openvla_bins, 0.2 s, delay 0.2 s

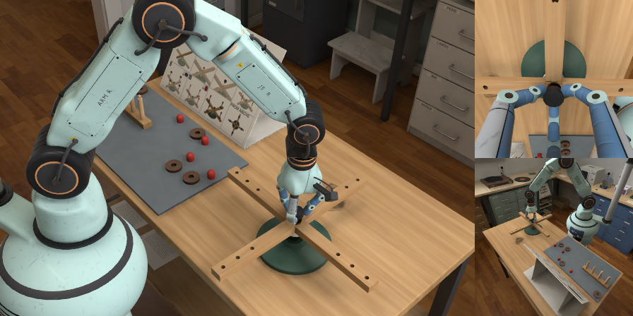R 132 120 1273, 0 75 66, -98 12 -14, 27, tips 0 -22 146, 18 11 146, -19 11 146. Base. Camera 1039, -1 -76 -65

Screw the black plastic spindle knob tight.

128 127 128 128 102 106 62 128 123 128 132 130 128 124 130 128 128 128 128
